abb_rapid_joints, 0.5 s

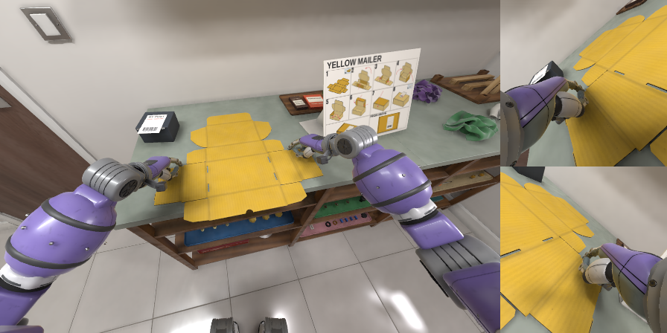R joints 53 36 -27 97 43 -62 3, 578 -192 861, 11 5 -99, 91 41 12, 0, tips 33 78 94, 29 110 122, 5 40 64, -10 38 59. L joints 29 44 -12 121 23 -70 32, 483 262 860, 12 0 -99, -99 0 -12, 0, tips 32 -78 94, 29 -110 121, 6 -40 64, -10 -38 59. Torso joints 438. Base. Head 0 50. Camera 160 0 1317, 64 0 -77, 0 -100 0
T_ROB_R: MoveAbsJ [53.1,36.2,-26.7,97.1,42.6,-62.0,2.7], vmax, fine, tool0;
T_ROB_R: g_MoveTo 0.0;
T_ROB_R: Set_thumb [32.6,78.0,94.3];
T_ROB_R: Set_index [28.9,109.9,121.6];
T_ROB_R: Set_middle [5.4,40.4,64.1];
T_ROB_R: Set_ring [-10.0,37.8,58.8];
T_ROB_L: MoveAbsJ [28.8,43.5,-12.5,121.5,23.3,-70.1,31.7], vmax, fine, tool0;
T_ROB_L: g_MoveTo 0.0;
T_ROB_L: Set_thumb [32.3,-78.1,94.3];
T_ROB_L: Set_index [28.9,-110.3,121.0];
T_ROB_L: Set_middle [5.9,-40.0,64.3];
T_ROB_L: Set_ring [-10.0,-37.7,59.0];
Set_torso [437.9];
Set_base [0.0,0.0,0.0];
Set_head [0.0,50.1];

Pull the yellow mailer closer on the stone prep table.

T_ROB_R: MoveAbsJ [43.4,42.6,-23.1,109.5,42.6,-62.7,7.4], vmax, fine, tool0;
T_ROB_R: Set_thumb [32.4,78.4,94.8];
T_ROB_R: Set_index [28.9,105.9,123.1];
T_ROB_R: Set_middle [5.4,40.4,64.0];
T_ROB_R: Set_ring [-10.0,37.1,59.6];
T_ROB_L: MoveAbsJ [17.2,46.2,-8.7,132.8,20.2,-71.5,36.6], vmax, fine, tool0;
T_ROB_L: Set_thumb [32.2,-78.1,94.3];
T_ROB_L: Set_index [29.0,-105.9,123.4];
T_ROB_L: Set_middle [5.8,-40.1,64.5];
Set_base [-0.1,0.1,0.0];
